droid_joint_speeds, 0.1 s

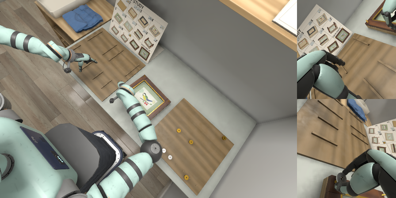R joints 72 26 -70 86 75 -59 34, 500 77 63, 0 0 -100, 52 86 0, 9, tips 13 25 105, 13 56 105, 6 36 61. L joints 80 94 -86 130 69 -54 77, 449 289 159, 0 0 -100, -98 18 0, 60, tips 13 10 103, 13 -89 104, 5 -36 62. Torso joints 249. Base. Camera 306 -232 871, 31 18 -93, 68 -73 8

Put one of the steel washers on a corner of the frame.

[0.00, -0.02, 0.00, -0.06, 0.01, 0.02, -0.04, 0.91, 0.000, 0.000, 0.000, 0.000, 0.000, 0.000, 0.000, 0.000, 0.000, 0.00, 0.00, 0.00, 0.00, 0.00, 0.01, -0.01, 0.25, 0.000, 0.000, 0.000, 0.000, 0.000, 0.000, 0.000, 0.000, 0.000, 0.000, 0.000, 0.000, 0.00]
